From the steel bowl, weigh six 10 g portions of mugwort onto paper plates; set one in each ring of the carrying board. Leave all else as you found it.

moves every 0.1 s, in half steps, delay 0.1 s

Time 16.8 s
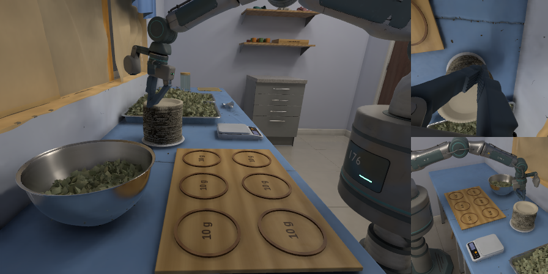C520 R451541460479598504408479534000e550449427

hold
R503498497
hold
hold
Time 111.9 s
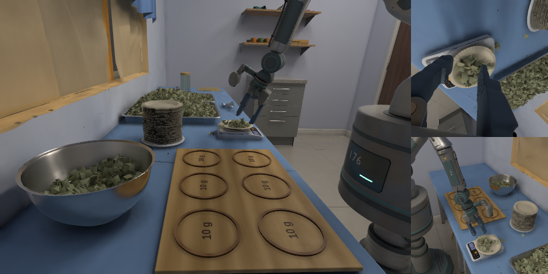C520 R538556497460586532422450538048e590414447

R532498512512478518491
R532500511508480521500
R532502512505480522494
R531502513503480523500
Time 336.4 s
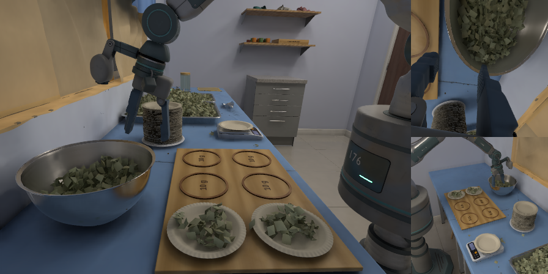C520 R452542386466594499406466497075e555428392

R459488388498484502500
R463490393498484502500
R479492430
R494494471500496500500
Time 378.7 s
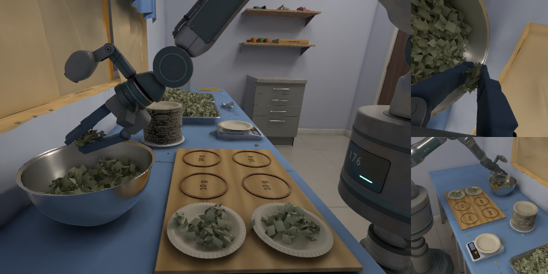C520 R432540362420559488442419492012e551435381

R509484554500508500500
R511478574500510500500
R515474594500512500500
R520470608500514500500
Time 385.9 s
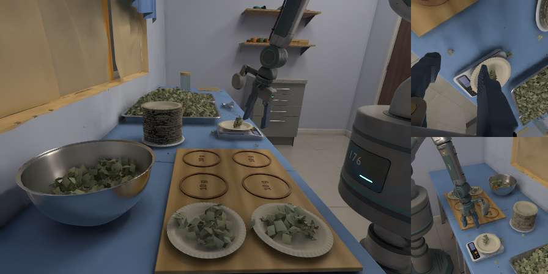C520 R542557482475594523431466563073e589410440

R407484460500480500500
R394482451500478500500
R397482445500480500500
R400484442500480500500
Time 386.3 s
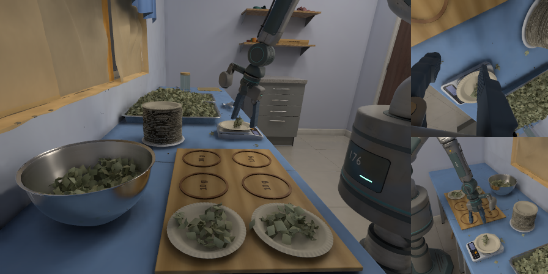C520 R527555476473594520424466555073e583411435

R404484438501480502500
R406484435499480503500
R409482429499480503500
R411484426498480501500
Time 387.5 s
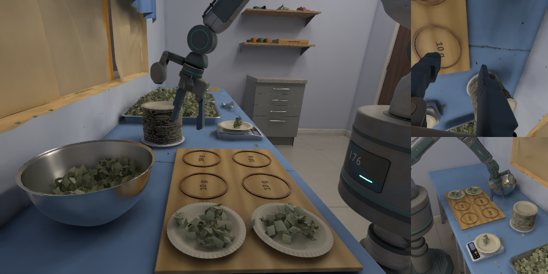C520 R474547432468594508408467522073e563420411

R440484402498482502500
R443484400498482500500
R446484397500482502500
R451486395500482502500
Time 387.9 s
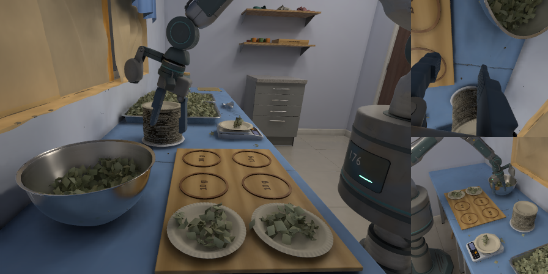C520 R462544412467594504406467510073e558424403

R455486393500484502503
R458486394498484500500
R461488393498484500500
R464486392498482502500
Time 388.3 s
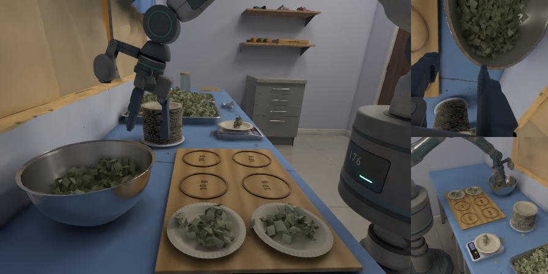C520 R452542391467594500406467499076e554429393

R467488391500484502500
R470488390500484502500
R479492412498488502500
R491496453498492502500
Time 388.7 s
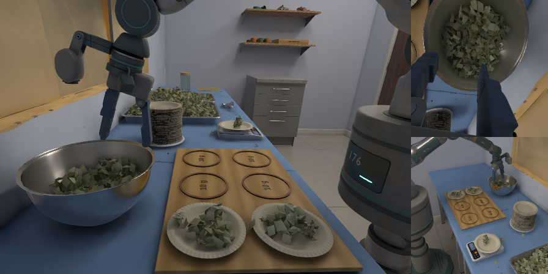C520 R445540369467594497406466489076e551435383

hold
hold
hold
hold
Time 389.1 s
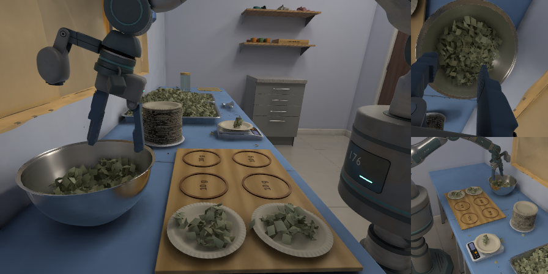C520 R444540363466594495407466486076e550437380

R502496502
R501496504
hold
hold
hold
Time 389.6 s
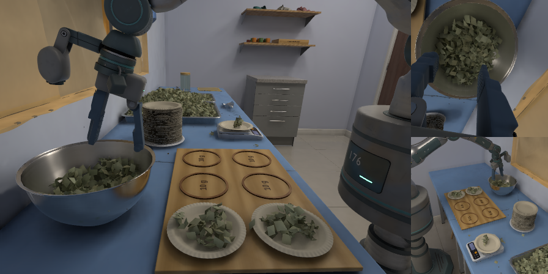C520 R444540364466594495407466486076e550437381

R475524490
R448550482
R431572476
R433568476
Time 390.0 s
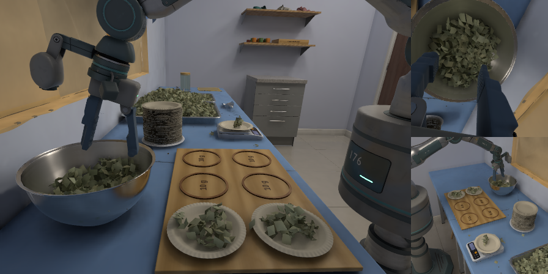C520 R439545362466594495407466486076e547445379

R446566480
R462568486
R479568493
R492568497
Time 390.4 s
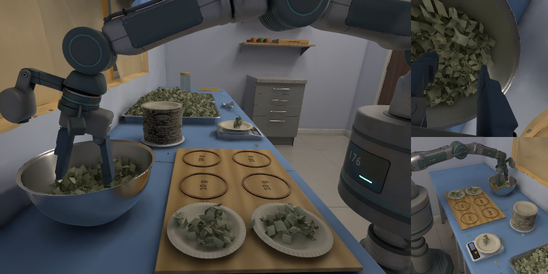C520 R427559358467594495407467486076e539473377

R502564500
R506560501500500502484
R510538501
R518516503500500500468
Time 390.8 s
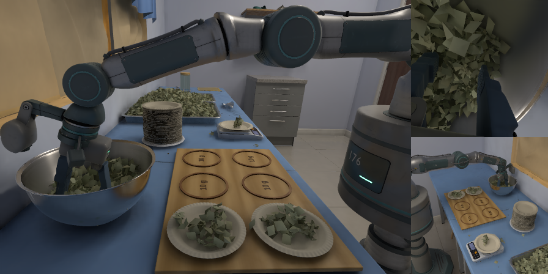C520 R426572357467594495407466486076e539488377

R522502503
R522502503500500502468
R522506503
R521506505500500500482
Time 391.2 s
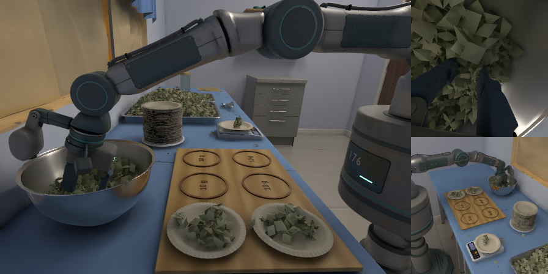C520 R429575357466594495407466486030e539482377

R521512505
R519512505
R514510502
R508496501500502502500
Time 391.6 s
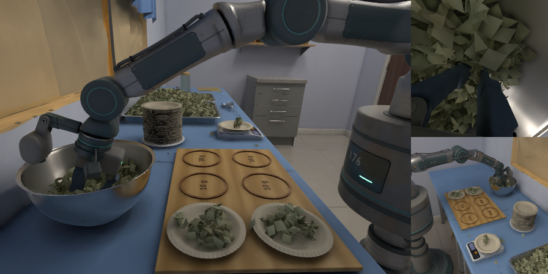C520 R432578358466594495407466486012e539476377

R502472500499502508500
R500444500498500516500
R498428500497498520500
R498426502497500520500
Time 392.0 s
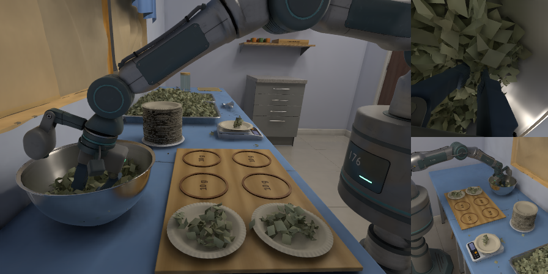C520 R432573358461592494409461487012e540468377

R499432504497500522500
R501436508496500526500
R503438510496500530500
R502436512495500532500
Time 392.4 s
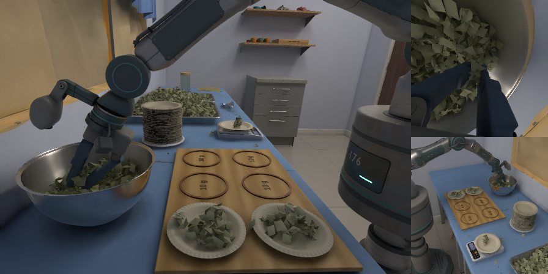C520 R432560358447585492416447487012e544452378

R503438510493500531500
R503436510495500534500
R503438510495500534500
R503440510497502532500
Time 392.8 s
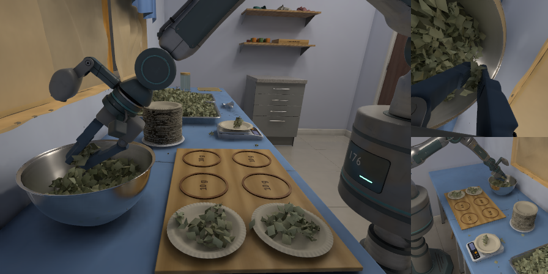C520 R432548360430570489430429490012e549440380

R501460508497502520500
R501482504499500508500
hold
hold
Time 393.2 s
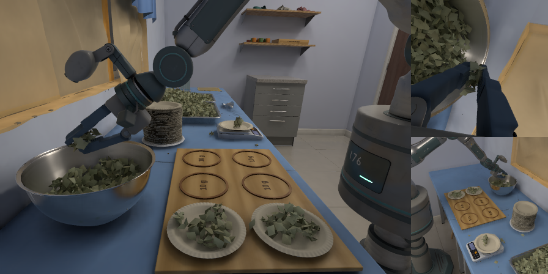C520 R432540362420559488442419492012e551435381

hold
hold
hold
hold
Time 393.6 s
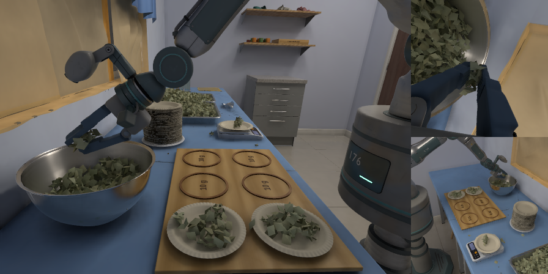C520 R432540362420559488442419491012e551435381

hold
hold
hold
hold
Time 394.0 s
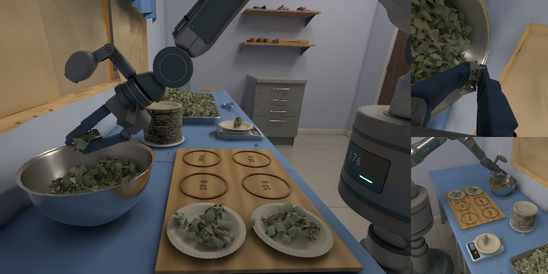C520 R432540362420559488441419491012e551435381

hold
hold
hold
hold
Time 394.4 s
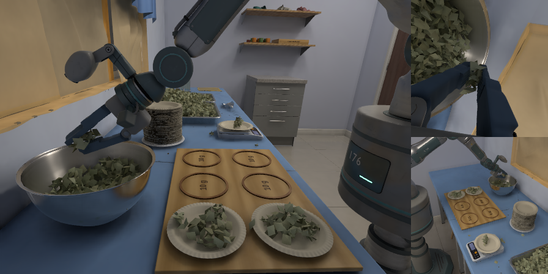C520 R432540362420559488441419491012e551435381

hold
hold
hold
hold
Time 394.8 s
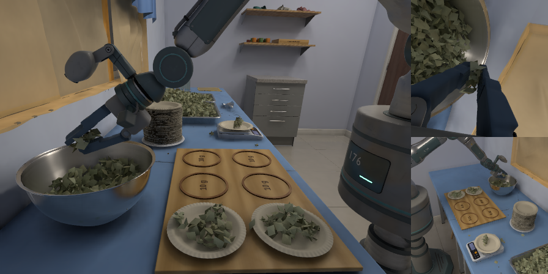C520 R432540362420559488441419491012e551435381

hold
hold
hold
hold
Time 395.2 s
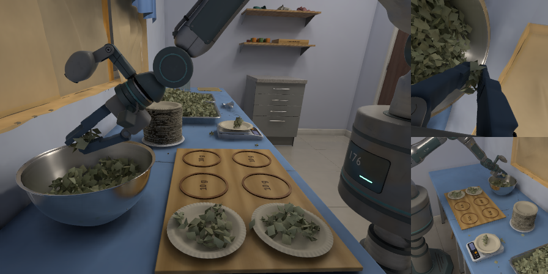C520 R432540362420559488441419491012e551435381

hold
hold
hold
hold
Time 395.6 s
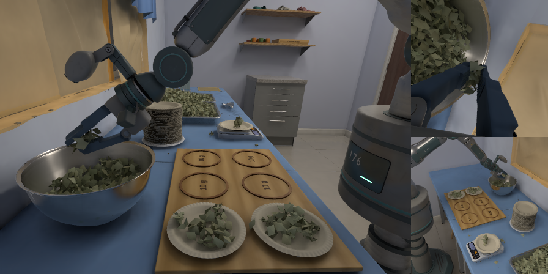C520 R432540362420559488441419491012e551435381

hold
hold
hold
hold
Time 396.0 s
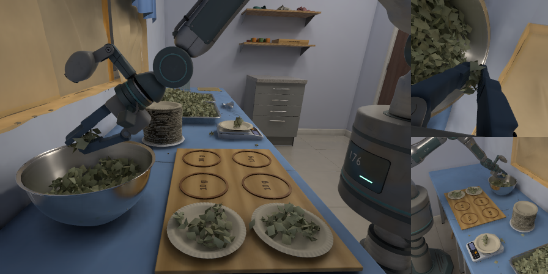C520 R432540362420559488441419491012e551435381

hold
hold
hold
hold
hold
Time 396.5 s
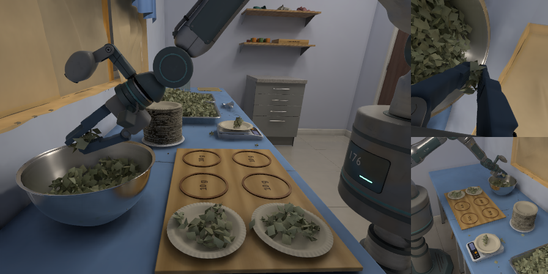C520 R432540362420559488441419491012e551435381

hold
hold
hold
hold
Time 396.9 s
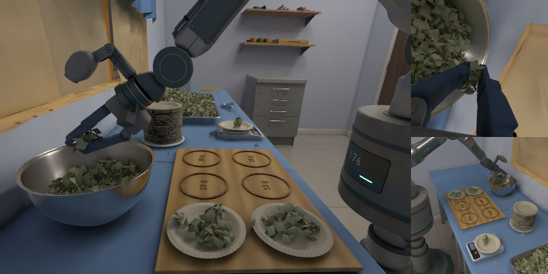C520 R432540362420559488441419491012e551435381

hold
hold
hold
hold
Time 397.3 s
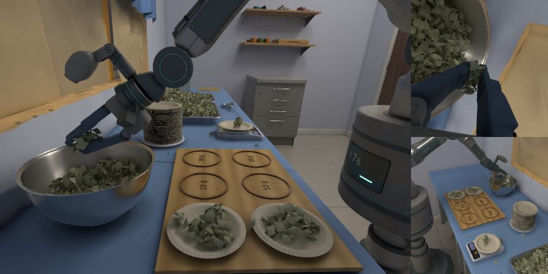C520 R432540362420559488441419491012e551435381

hold
hold
hold
hold
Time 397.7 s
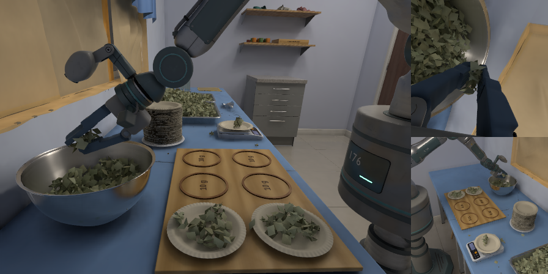C520 R432540362420559488441419491012e551435381

hold
hold
hold
hold
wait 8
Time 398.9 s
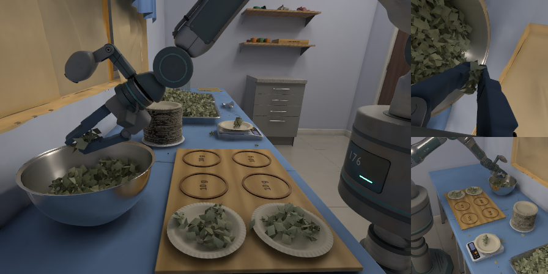C520 R432540362420559488441419491012e551435381

hold
R504494513500502500500
R504490529500504500500
R507484553500508502500
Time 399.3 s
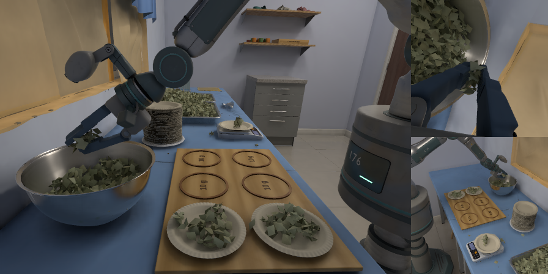C520 R432540362420559488441419492012e551435381

R509478574500510502500
R515474594500512500500
R518470608500514500500
R523470614500516500500
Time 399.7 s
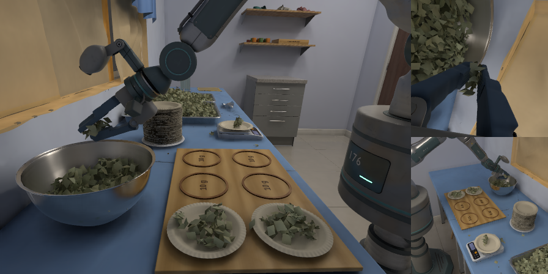C520 R433536376419559493442419495012e553431387

R524468615500518500500
R529470613502518500500
R533474614502516500500
R536476613500516500500
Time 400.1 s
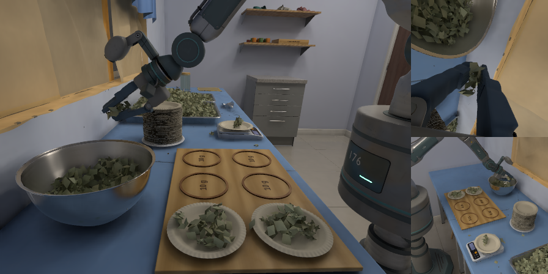C520 R438531399419559502441419502012e557425396

R539482614500518498500
R544488611500518500500
R547494609502518500500
R551496608502518500500
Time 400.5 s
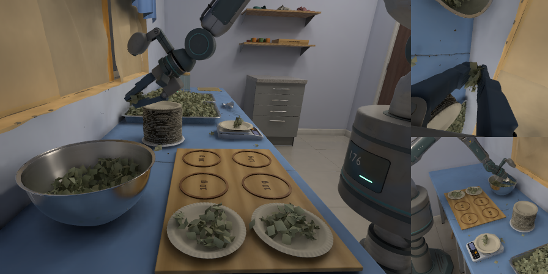C520 R445528421420559511442419509012e562420405

R554496606500518500500
R557498605500518500500
R560496605500518500500
R565496600502520499500
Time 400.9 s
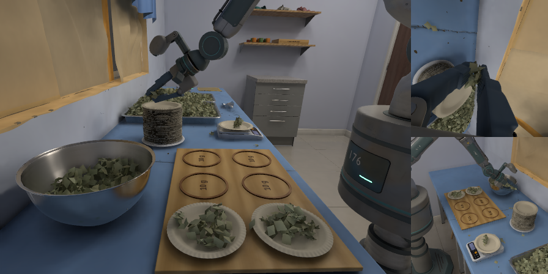C520 R455528443422559520443419516012e566417414

R568496598502520499500
R570498594502518499500
R574498594500518500500
R577498592500520500500
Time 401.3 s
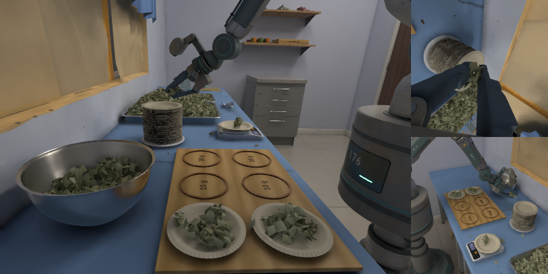C520 R468528463425559530446419522012e571415422

R579498589500520500500
R583502587502520499500
R587508583502520499500
R588522576502520499500
